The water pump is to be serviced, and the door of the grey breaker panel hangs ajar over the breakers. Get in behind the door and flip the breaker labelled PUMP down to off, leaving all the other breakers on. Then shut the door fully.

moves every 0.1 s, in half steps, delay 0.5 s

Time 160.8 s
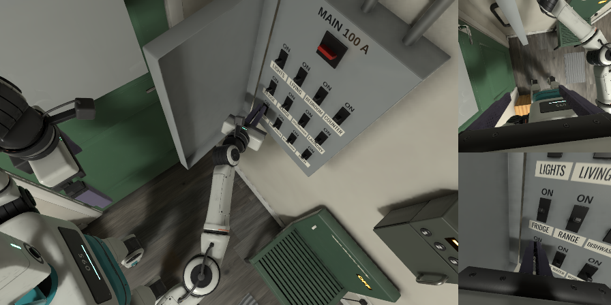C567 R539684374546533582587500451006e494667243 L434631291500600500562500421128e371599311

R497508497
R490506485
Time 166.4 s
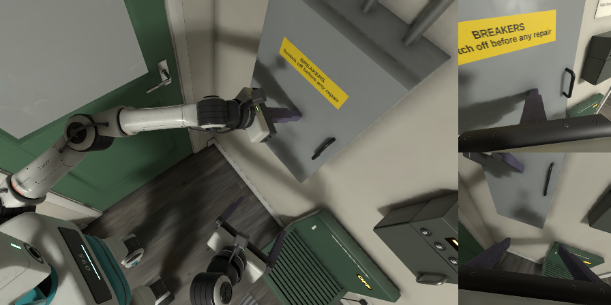C567 R532671279548564560579500438128e516655169 L555645342586544528531500405000e425637319

L418494473492500521540
L427496477494500521540e463468506
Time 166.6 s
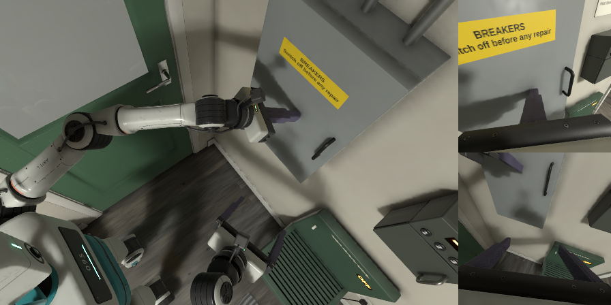C567 R532671279548564560579500438128e516655169 L553645341584546527531500405000e424636320

L439496481495500517540
L459498484497500512528
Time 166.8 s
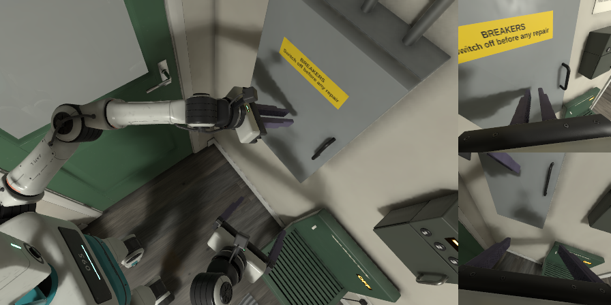C567 R532671279548564560579500438128e516655169 L546644339582551527531500405031e420632323

L476500491496500507500
L490500497
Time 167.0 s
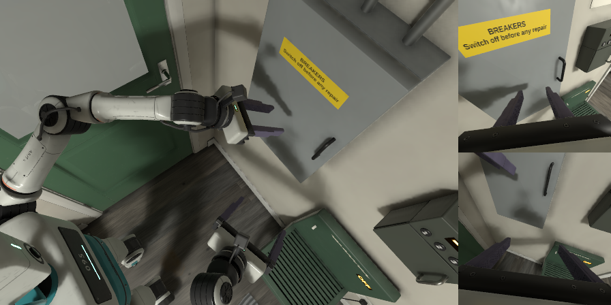C567 R532671279547564560579500438128e516655169 L537643336578557525531500405070e414628326

hold
hold
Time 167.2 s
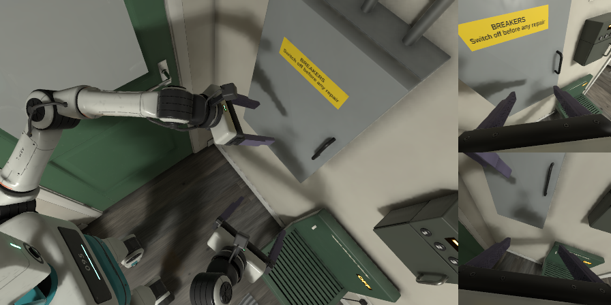C567 R532671279548564560579500438128e516655169 L529642334574563524531500405110e410625327

hold
hold
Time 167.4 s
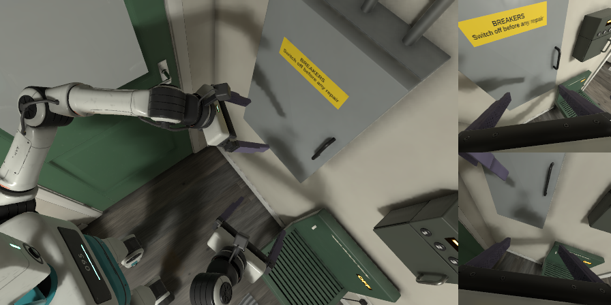C567 R532671279548564560579500438128e516655169 L525642332572566524531500405128e407623327

hold
hold
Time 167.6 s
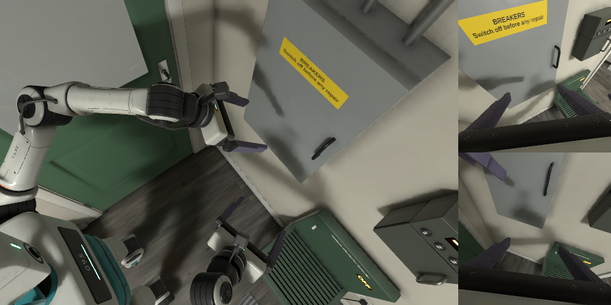C567 R532671279548564560579500438128e516655169 L524642332571566523531500405128e406622328

hold
hold
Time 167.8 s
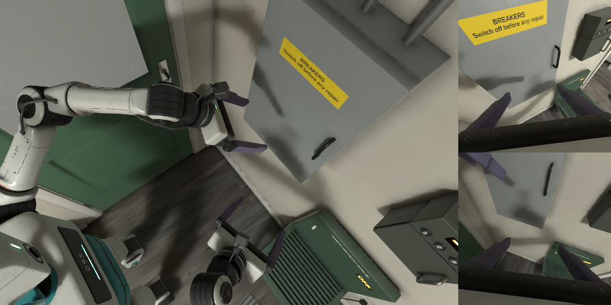C567 R532671279548564560579500438128e516655169 L524642332571566523531500405128e406623327

hold
hold
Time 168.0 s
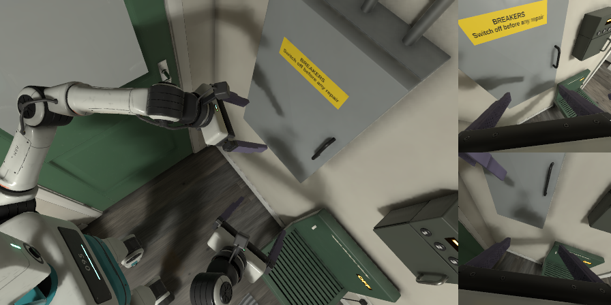C567 R532671279548564560579500438128e516655169 L524642332571567523531500405128e406623327

hold
L498500499
